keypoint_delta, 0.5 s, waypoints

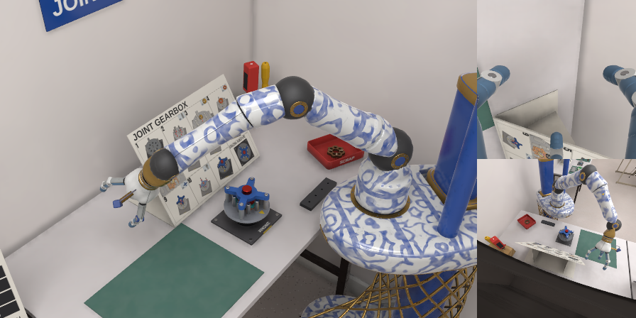R -297 994 1090, -50 77 38, -23 -55 80, 119, tips 0 -68 147, 59 34 147, -58 34 147. Base. Camera 1148, 0 62 78, 100 0 0

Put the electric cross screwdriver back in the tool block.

R483533520502502495500498503t500500500i500500500m500500500 B500500500
